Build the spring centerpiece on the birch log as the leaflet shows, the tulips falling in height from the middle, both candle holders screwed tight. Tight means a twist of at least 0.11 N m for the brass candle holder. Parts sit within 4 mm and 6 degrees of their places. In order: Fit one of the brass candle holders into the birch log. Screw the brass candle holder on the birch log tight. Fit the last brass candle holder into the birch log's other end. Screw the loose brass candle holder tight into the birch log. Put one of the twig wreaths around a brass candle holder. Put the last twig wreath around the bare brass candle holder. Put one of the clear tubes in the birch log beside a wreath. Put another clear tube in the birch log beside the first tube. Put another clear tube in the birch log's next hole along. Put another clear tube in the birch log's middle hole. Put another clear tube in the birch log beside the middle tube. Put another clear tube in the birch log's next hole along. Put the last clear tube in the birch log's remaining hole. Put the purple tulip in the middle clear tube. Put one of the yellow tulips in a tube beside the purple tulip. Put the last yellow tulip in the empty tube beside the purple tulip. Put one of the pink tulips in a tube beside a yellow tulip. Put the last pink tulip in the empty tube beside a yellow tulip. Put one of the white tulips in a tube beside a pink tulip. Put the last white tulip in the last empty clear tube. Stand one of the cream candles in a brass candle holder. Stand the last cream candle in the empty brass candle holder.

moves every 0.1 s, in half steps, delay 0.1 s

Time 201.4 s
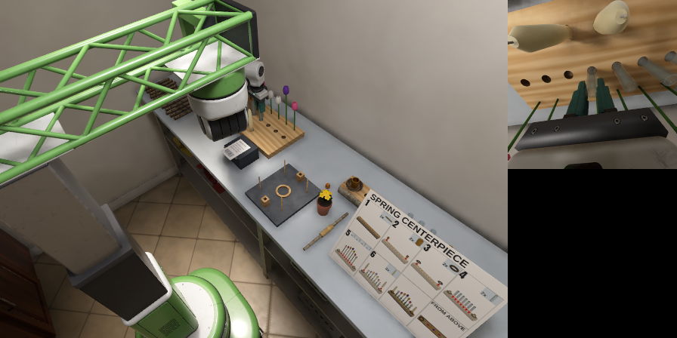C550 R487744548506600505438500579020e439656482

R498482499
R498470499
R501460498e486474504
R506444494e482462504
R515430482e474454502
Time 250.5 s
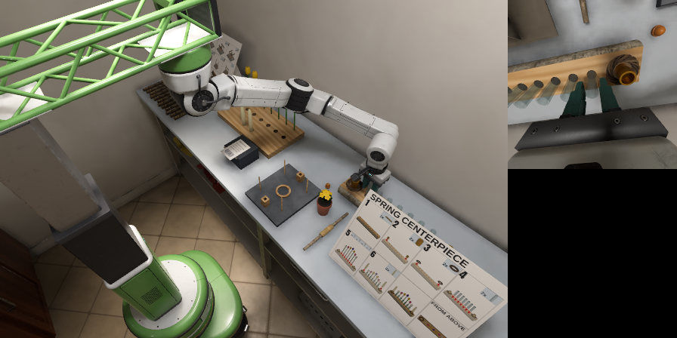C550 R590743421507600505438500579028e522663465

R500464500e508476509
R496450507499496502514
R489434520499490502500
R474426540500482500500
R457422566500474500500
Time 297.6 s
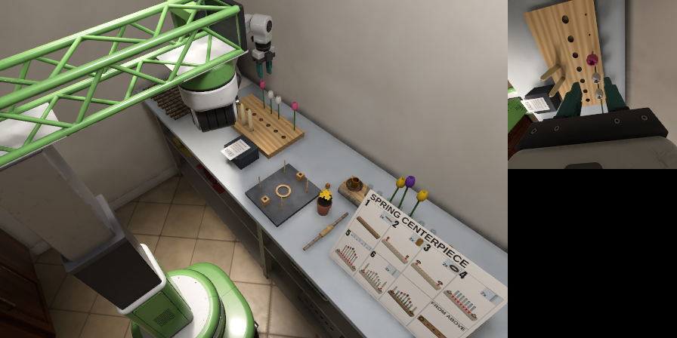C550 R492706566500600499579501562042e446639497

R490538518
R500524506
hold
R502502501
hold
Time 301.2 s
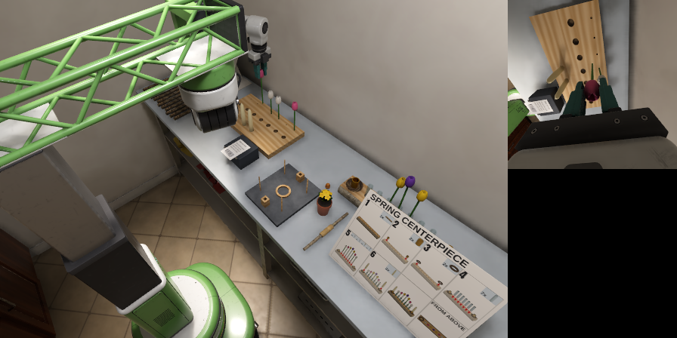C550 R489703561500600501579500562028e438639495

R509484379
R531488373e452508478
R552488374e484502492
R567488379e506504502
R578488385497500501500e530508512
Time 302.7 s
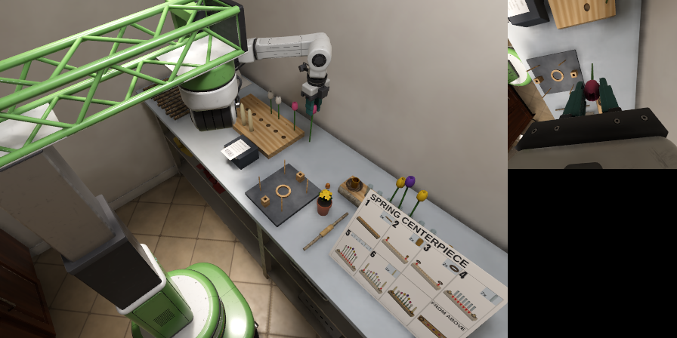C550 R542692475498600500578502562028e464640498

R595488403
R595488403e627490466
R595486403e623484459
R593486402500500500500e623486446
R591488402e615490439
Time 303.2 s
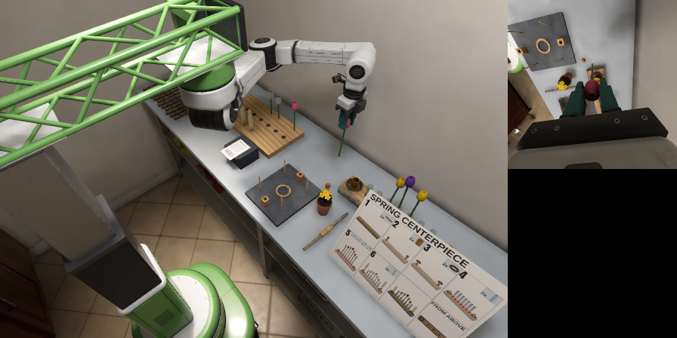C550 R567688449497600500578502562028e498638491

R588486399e609488431
R585486395e603488423
R576498399e588490424
R563514411
R544530437
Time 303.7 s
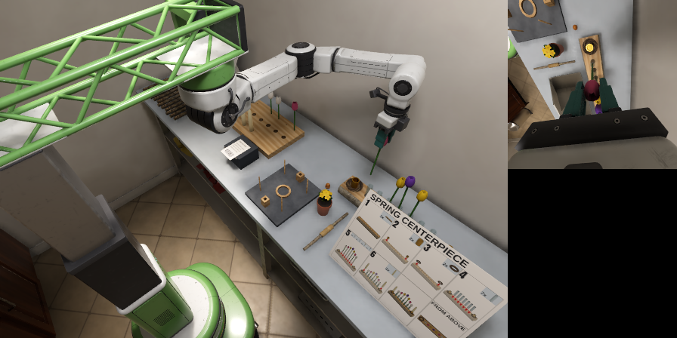C550 R590686422497600500578502562028e527635472

R525540464
R511536487
R503520497
hold
R500502500
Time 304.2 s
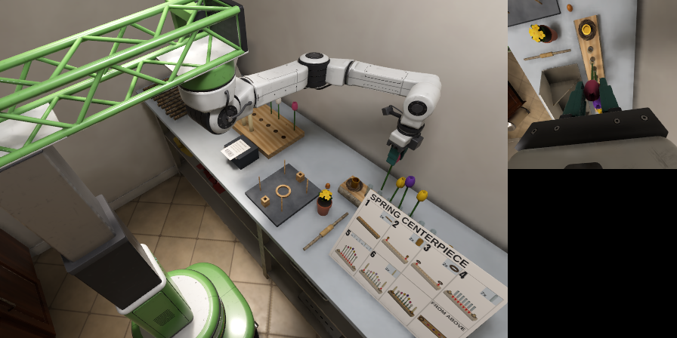C550 R597694412497600500578502562028e534639463

hold
hold
hold
R498504499
R498512499501500503500
R498520499
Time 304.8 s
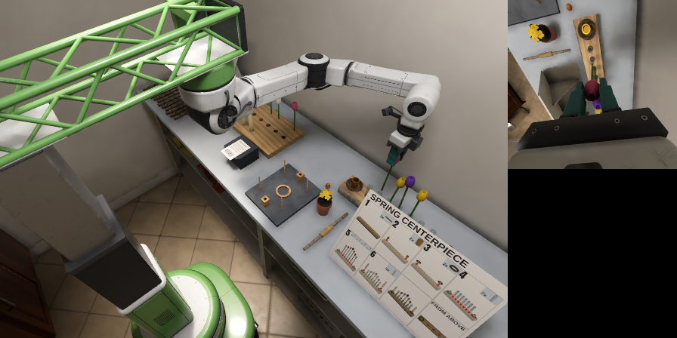C550 R597694412498600500578502562028e534639463

R500524500
R499534502
R500544500
R500560500e497526495
R500568500e496530494
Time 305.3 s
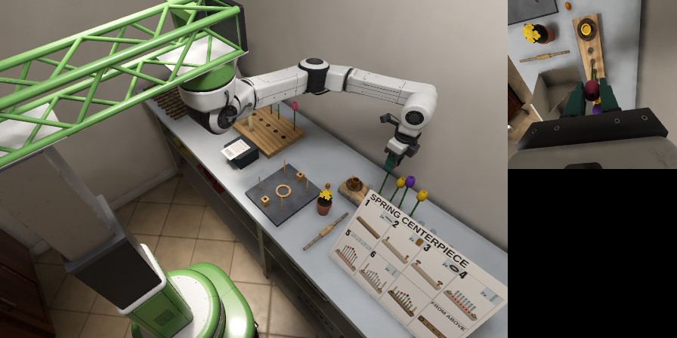C550 R597703413496600501578502562028e534644462

R498570499e496534492
R498564499
R500548500
R502530501
R498514499
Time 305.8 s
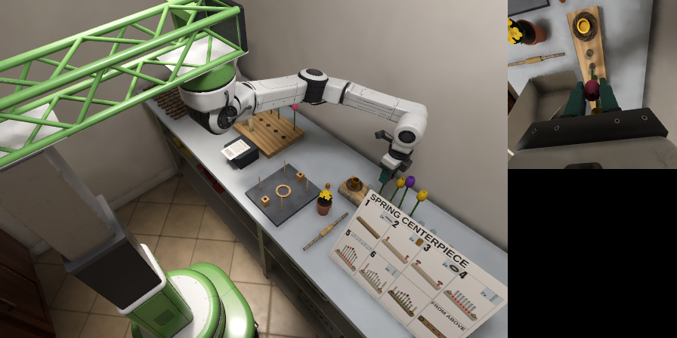C550 R597720413496600501578502562028e533652460

R498504499
hold
hold
R500498500500502500514
hold
hold
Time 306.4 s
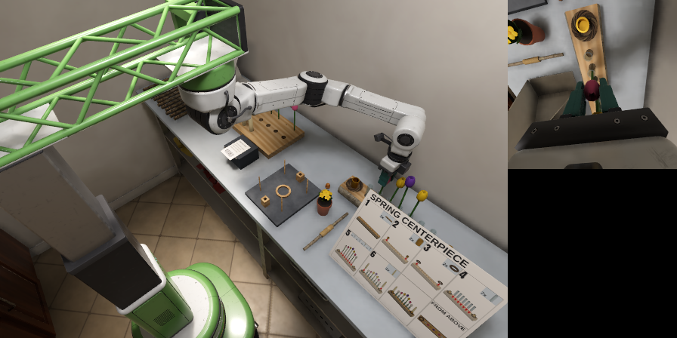C550 R597722412496600501579502562028e532653460

R500500500
hold
hold
R500492500
R500482500
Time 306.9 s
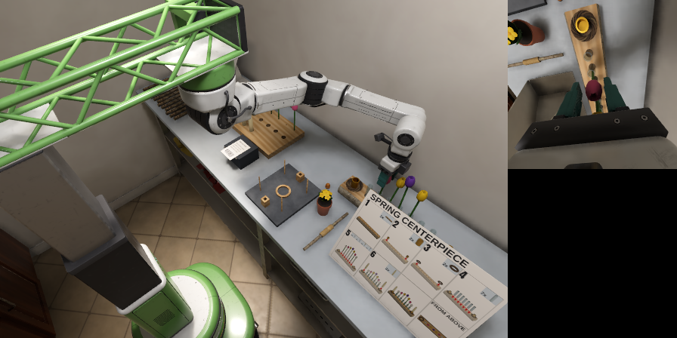C550 R597722412496600501579502561042e532653460

R500466500
R498448499
R493436508e499464516
R486430525e488460530
R469434549e467466550
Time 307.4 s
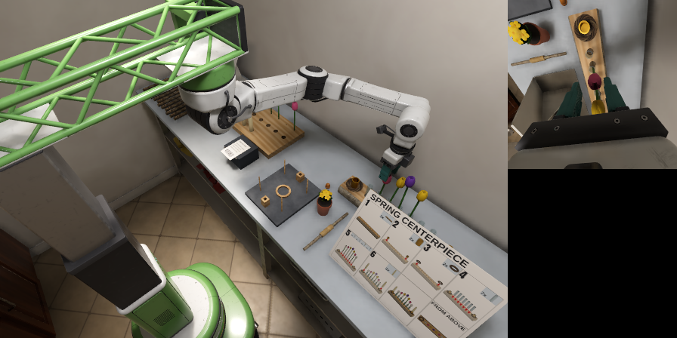C550 R596713413496600501579502561042e532648462

R448446580e441474571
R435460601500498500500
R429474611
R429484613500500500500e400492574
R428492615e394496566
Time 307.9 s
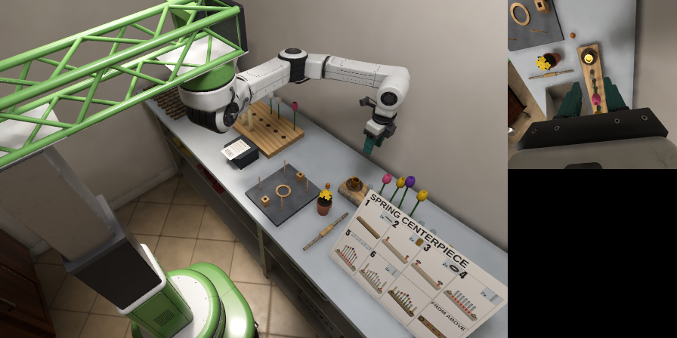C550 R583698435497600501578502562042e516642480

R426496615500500500500e391500557
R426500615e391496548
R426500615500500500500e392494540
R428500615e395496531
R428500615499500497500e396500522
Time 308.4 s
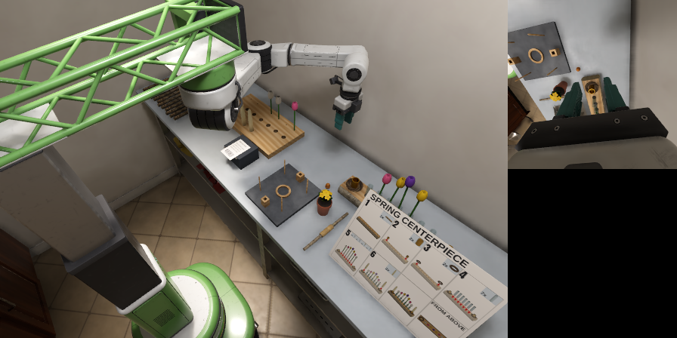C550 R563697465498600501579501562042e487641494

R428502615e402496516
R428504615e408496510
R428506615e418494505
R429512613
R429520613
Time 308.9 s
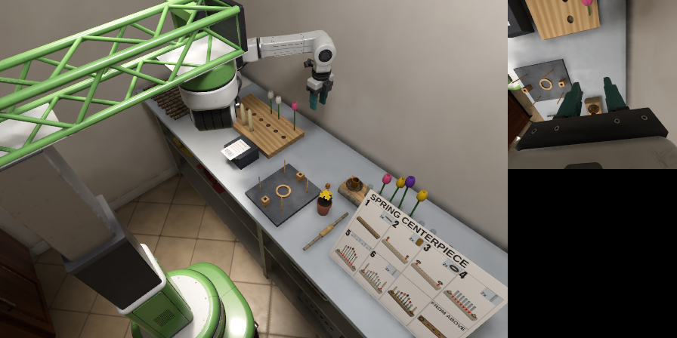C550 R544698496500600500579501562042e462640498

R431530606
R439542596e460516493
R455548572e475516494
R474548542e487520494
R487538519e495514496
